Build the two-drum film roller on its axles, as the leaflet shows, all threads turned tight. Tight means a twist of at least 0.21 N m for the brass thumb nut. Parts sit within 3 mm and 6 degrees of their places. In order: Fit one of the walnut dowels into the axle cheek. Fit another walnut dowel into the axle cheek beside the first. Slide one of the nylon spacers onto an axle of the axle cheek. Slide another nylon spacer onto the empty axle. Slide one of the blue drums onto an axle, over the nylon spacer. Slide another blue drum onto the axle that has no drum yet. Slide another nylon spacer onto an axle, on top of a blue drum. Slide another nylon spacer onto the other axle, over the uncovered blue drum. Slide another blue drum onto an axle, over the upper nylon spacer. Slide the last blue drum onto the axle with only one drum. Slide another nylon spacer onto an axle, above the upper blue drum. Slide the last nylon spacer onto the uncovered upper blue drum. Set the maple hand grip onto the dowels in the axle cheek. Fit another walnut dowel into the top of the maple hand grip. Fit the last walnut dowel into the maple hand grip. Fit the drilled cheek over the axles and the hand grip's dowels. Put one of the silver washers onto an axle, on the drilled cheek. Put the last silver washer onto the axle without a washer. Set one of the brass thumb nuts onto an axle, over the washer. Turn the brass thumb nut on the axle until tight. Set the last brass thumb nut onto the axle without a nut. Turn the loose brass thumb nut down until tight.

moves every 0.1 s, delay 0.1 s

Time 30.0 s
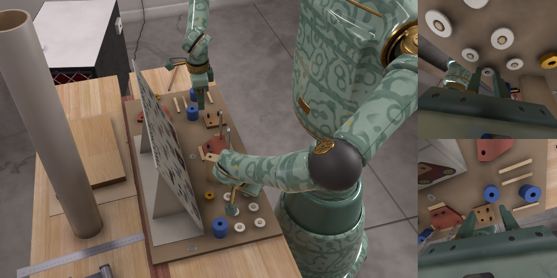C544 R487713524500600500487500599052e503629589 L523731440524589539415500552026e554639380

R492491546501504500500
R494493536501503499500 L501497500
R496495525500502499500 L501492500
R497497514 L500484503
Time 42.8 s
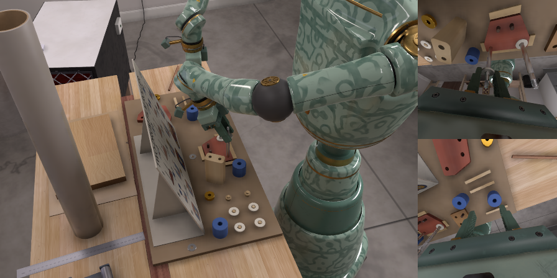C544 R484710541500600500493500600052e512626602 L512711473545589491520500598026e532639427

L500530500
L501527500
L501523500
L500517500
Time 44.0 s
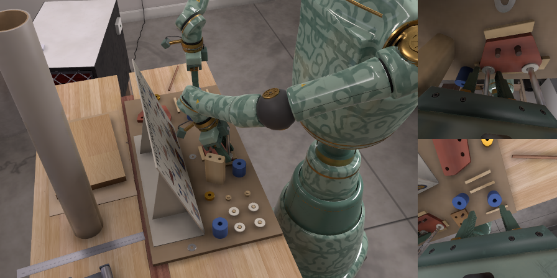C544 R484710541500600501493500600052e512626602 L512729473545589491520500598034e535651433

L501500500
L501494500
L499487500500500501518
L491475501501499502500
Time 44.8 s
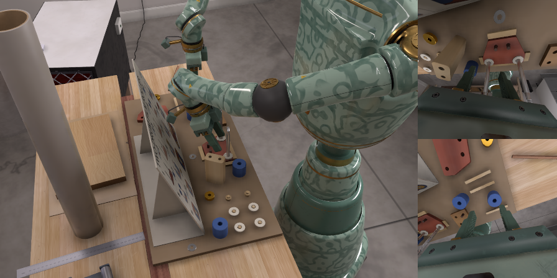C544 R484710541500600500493500600052e512626602 L503714473539592493518500598052e533642431

L493473469501501507500
L500483456502501508500
L502492448502501508500
L503500445502501508500
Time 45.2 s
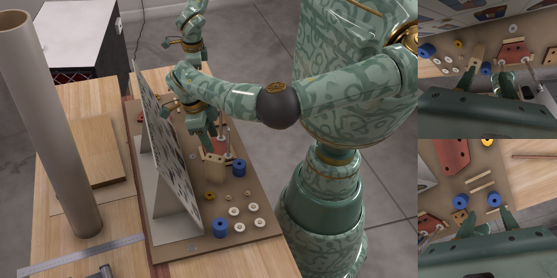C544 R484710541501600500493500600052e512626602 L499704459527596494519500598052e533634416

L504504445501501508500
L505509446501500508500
L505514446501500508500
L505518447502500508500
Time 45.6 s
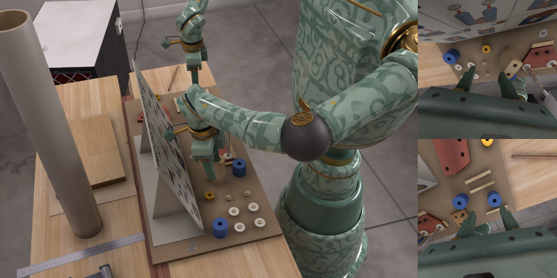C544 R484710541501600500493500600052e512626602 L500707436515599497520500598052e542634393

L505519449502500508500
L505519453501500508500
L505517458501500507500
L504513470501500505500
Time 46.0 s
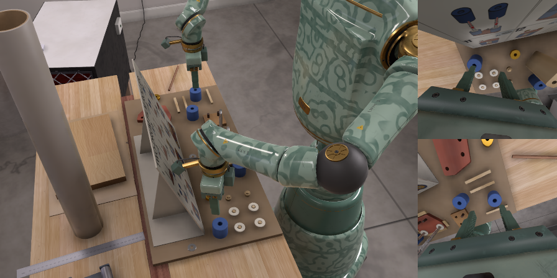C544 R484710541500600500493500600052e512626602 L502716413503600500520500598052e559640376

L502507481500500503500
L501503491
hold
hold
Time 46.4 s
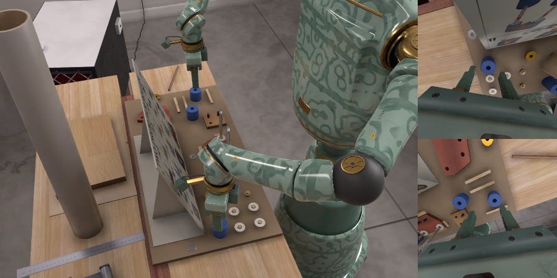C544 R484710541500600500493500600052e512626602 L503718408500600500520500598052e562641374

hold
L500500501500500501500
hold
L500504501
L500508501
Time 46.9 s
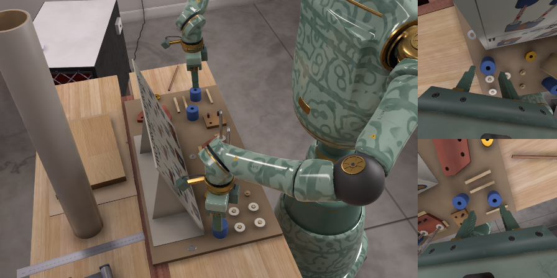C544 R484710541500600500493500600052e512626602 L503718408499600500520500598052e562641374

L500512501
L500514501
L501513501
L501510500
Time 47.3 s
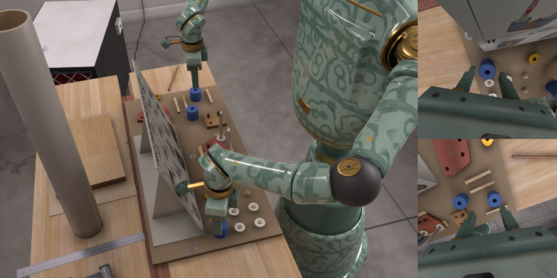C544 R484710541500600501493500600052e512626602 L503724409500600500520500598052e562645375

hold
L500501500
hold
L501500500500500500460
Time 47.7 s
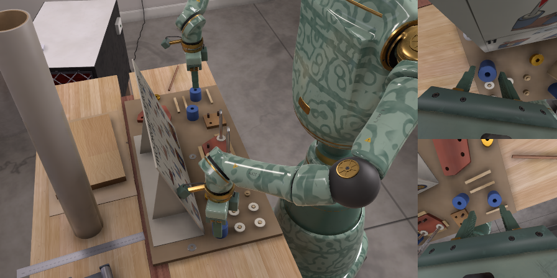C544 R484710541500600501493500600052e512626602 L503725409499600500520500598052e562645376

L501500500500500500460
L500500500500500500462
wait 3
L501496500
L501489500
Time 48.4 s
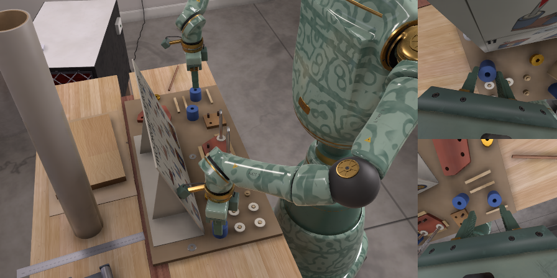C544 R484710541500600501493500600052e512626602 L503725409500600500520500598038e562645376

L500481505
L499474513
L498470526
L497468538
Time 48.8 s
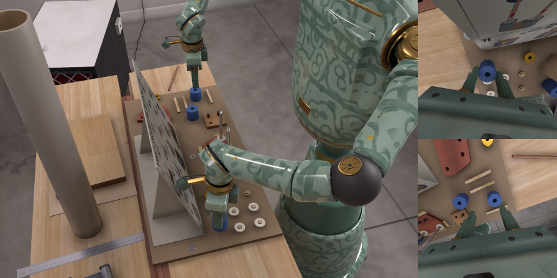C544 R484710541500600501493499600052e512626602 L503719411499600500520500598038e561642375

L497469547
L497470549
L497472550
L498473552
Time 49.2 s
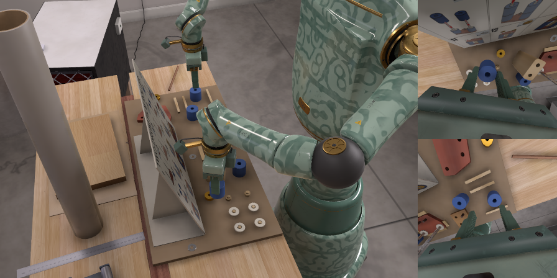C544 R484710541500600501493499600052e512626602 L501706429499600500520501598038e553635380

L498477553
L499480555
L500484555
L500486555
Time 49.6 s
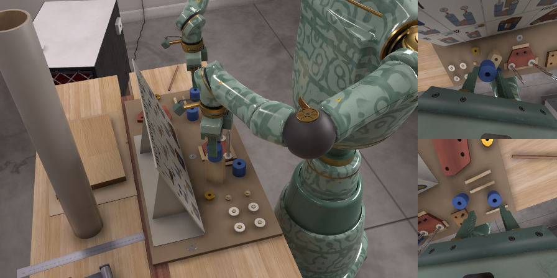C544 R484710541500600501493499600052e512626602 L501695454500600499520501598038e539628397

L501487557
L501488556
L502490554
L502491551
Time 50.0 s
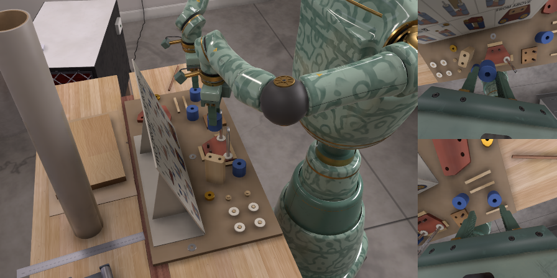C544 R484710541500600501493499600052e512626602 L501690478500600499520501598038e532624416

L503493542
L502495528
L501497515
L501499505
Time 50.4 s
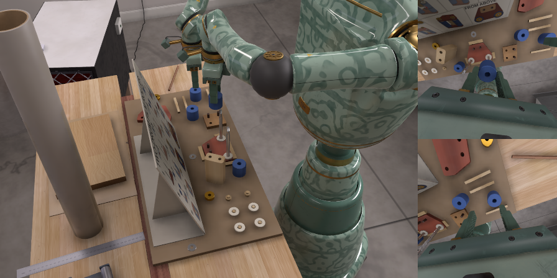C544 R484710541500600500493500600052e512626602 L502687493500600499520501598038e530622428

hold
hold
hold
L507505497
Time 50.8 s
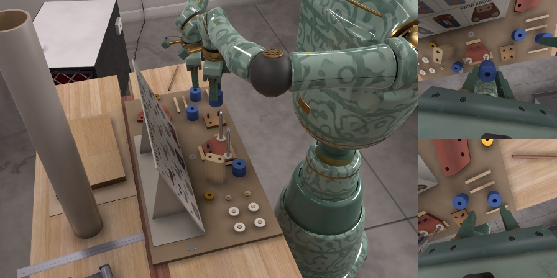C544 R484710541500600500493500600052e512626602 L502688494500600500520500598038e530622428

L512510495500500499500
L510510496
L504508498
L501507500
